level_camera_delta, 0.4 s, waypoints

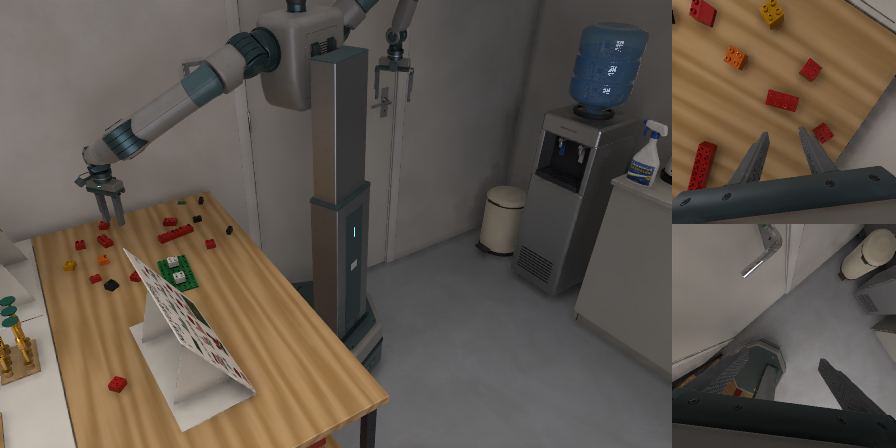R 244 704 2162, 0 100 0, 96 0 -26, 128. L -808 966 1571, 0 100 0, -94 0 35, 54. Base. Camera 1030, 0 53 85, 100 0 0

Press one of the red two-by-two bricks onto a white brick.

R500500501 L429520554500442501500 B500500500
